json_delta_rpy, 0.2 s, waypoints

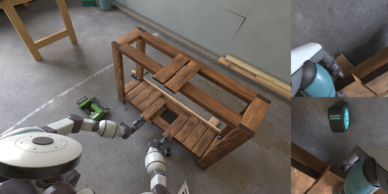R 988 -143 152, 100 1 2, 2 1 -100, 13, tips 21 40 153, 30 73 155, 5 74 155. L 960 145 149, 98 -2 17, -17 0 98, 31, tips 21 -32 153, 30 -83 155, 6 -83 154. Base. Camera 337 -342 1585, 47 36 -80, 67 -74 6

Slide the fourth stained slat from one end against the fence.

{"right": {"position": {"x": -0.4, "y": 0.1, "z": -0.8}, "rotation": {"roll": 0.1, "pitch": -0.1, "yaw": 0.0}, "grip": 0.00, "thumb": {"thumb_x": 4.3, "thumb_y": 30.1, "thumb_z": -11.9}, "index": {"index_x": -0.6, "index_y": -18.9, "index_z": -7.2}, "middle": {"middle_x": 1.1, "middle_y": -9.9, "middle_z": -4.7}}, "left": {"position": {"x": -36.8, "y": 0.0, "z": 1.0}, "thumb": {"thumb_x": 0.0, "thumb_y": -0.1, "thumb_z": 0.0}, "index": {"index_x": 0.0, "index_y": 0.1, "index_z": 0.0}, "middle": {"middle_x": 0.0, "middle_y": 0.3, "middle_z": 0.0}}}
